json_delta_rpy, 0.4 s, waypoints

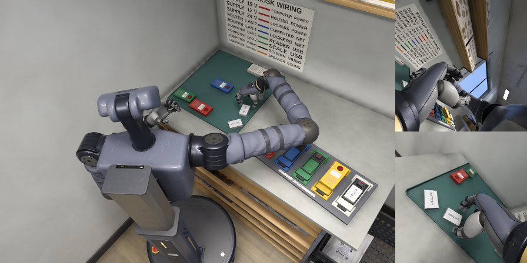R 493 -332 72, 0 0 -100, 33 94 0, 50, tips 15 15 124, 24 79 125, 6 80 125, -10 40 66, -22 39 60. L 269 -23 281, -52 -77 38, -85 41 -34, 52, tips 15 -14 124, 21 -80 125, 4 -80 125, -12 -81 122, -27 -83 109. Base. Camera -436 -342 1154, 57 18 -80, 10 -98 -15

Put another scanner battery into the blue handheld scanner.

{"right": {"position": {"x": 5.8, "y": 16.4, "z": -19.0}, "rotation": {"roll": -0.2, "pitch": 0.1, "yaw": 0.9}, "thumb": {"thumb_x": 0.1, "thumb_y": -0.2, "thumb_z": 0.0}, "index": {"index_x": 0.1, "index_y": -0.4, "index_z": -0.2}, "middle": {"middle_x": 0.0, "middle_y": 0.1, "middle_z": -0.1}, "ring": {"ring_x": -0.1, "ring_y": 0.1, "ring_z": -0.8}, "little": {"little_x": 0.1, "little_y": -0.4, "little_z": -0.2}}, "left": {"position": {"x": -0.2, "y": -0.3, "z": 0.0}, "thumb": {"thumb_x": 0.1, "thumb_y": 0.7, "thumb_z": -0.1}, "index": {"index_x": 0.0, "index_y": 0.1, "index_z": -0.3}, "middle": {"middle_x": 0.0, "middle_y": 0.1, "middle_z": -0.3}, "ring": {"ring_x": 0.0, "ring_y": 0.4, "ring_z": -0.1}, "little": {"little_x": -0.6, "little_y": -0.9, "little_z": 0.6}}}
